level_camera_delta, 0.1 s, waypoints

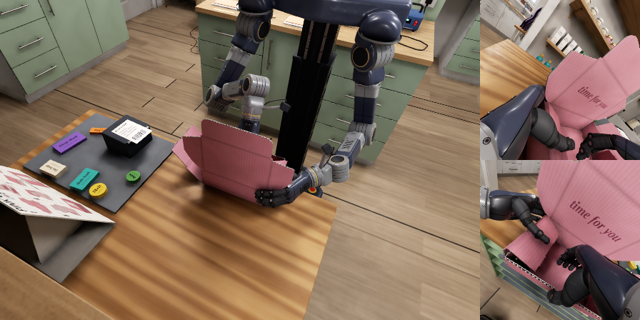R 64 695 653, 11 99 0, -35 4 -93, 57, tips 15 10 125, 22 81 125, 4 84 125, -12 84 122, -27 86 109. L 97 670 535, -94 16 30, 30 1 95, 85, tips 13 3 124, 21 -96 125, 4 -97 125, -13 -97 121, -27 -96 107. Base. Camera 1609, 3 73 68, 100 -4 0

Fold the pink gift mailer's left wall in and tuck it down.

R504482499495500495501t500501500i499502500m500500500r500501500l500500500 L499502500500501500498t497497501i500500500m500502500r500500500l500498500 B500500500
